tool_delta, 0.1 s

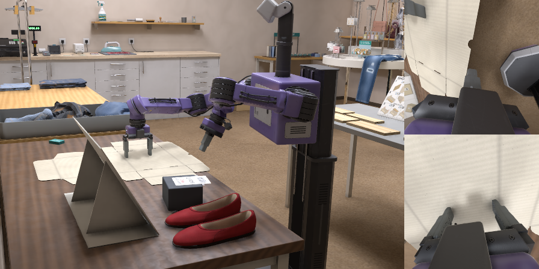R -266 565 1952, 0 100 0, -91 0 -40, 93. L 11 538 1956, -42 88 -19, 81 47 36, 0. Base. Camera 1379, 0 24 97, 100 -2 0

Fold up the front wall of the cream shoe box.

R499498509500500500501 L502499501500500500501 B500500500
